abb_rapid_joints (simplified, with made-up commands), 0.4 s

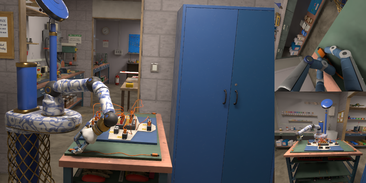R joints 3 75 -44 63 6 86 -55, 424 -307 34, -72 -26 -65, 61 23 -76, 32, tips 0 28 103, 20 11 146, -19 10 146. Torso joints 573. Base. Camera 1186 -1442 555, -34 93 -15, 93 35 4
MoveAbsJ [2.9,74.6,-44.3,63.0,5.6,85.6,-54.6], v10, fine, tool0;
g_MoveTo 32.2;
Set_thumb [0.0,28.0,102.9];
Set_index [19.7,10.5,146.4];
Set_middle [-19.4,10.2,146.4];
Set_torso [572.5];
Set_base [0.0,0.0,0.0];

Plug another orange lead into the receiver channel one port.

MoveAbsJ [3.1,74.8,-44.2,63.5,5.6,84.9,-54.6], v10, fine, tool0;
g_MoveTo 35.9;
Set_thumb [0.0,27.9,102.9];
Set_index [20.6,15.3,147.4];
Set_middle [-20.5,15.9,147.4];
Set_base [0.1,0.0,0.0];
